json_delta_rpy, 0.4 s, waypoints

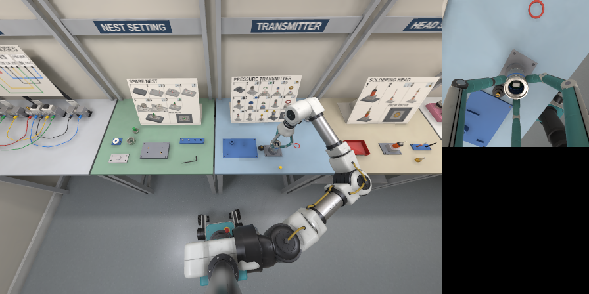R 519 -389 951, -2 -1 -100, -99 12 1, 40, tips 0 -25 199, 24 14 199, -21 15 199. Base. Camera 130 -18 1776, 44 -5 -89, -11 -99 -1

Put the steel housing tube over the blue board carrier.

{"arm": {"position": {"x": 0.5, "y": -1.2, "z": -1.6}, "rotation": {"roll": 0.0, "pitch": 0.0, "yaw": -62.8}, "grip": 0.14, "thumb": {"thumb_x": 0.0, "thumb_y": 10.6, "thumb_z": -2.9}, "index": {"index_x": -22.0, "index_y": -9.0, "index_z": -6.0}, "middle": {"middle_x": 18.0, "middle_y": -12.0, "middle_z": -6.0}}}
